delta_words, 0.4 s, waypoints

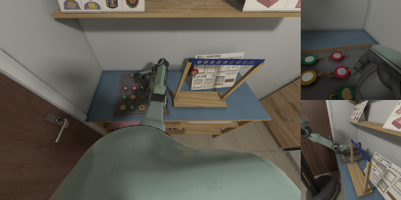R -74 685 606, -26 88 -39, -82 0 57, 46, tips 19 12 148, 19 100 150, 8 53 89, -14 48 79. Base. Camera 1549, 0 84 54, 100 0 0

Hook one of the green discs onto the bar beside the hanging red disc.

R down 14 tipaway 1 cw 1 close 5t500505500i500497500m500500500r500500500 B500500500
